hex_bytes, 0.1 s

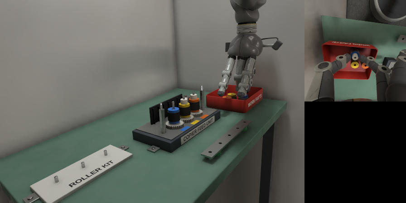R 290 211 746, -3 100 -4, -62 -5 -78, 23, tips 0 -25 175, 30 124 158, 0 21 177, -30 120 161. Camera 276, -3 30 96, 100 9 0

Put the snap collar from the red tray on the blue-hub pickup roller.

8007FE805800800800CD0800800800800800800800800800800800800
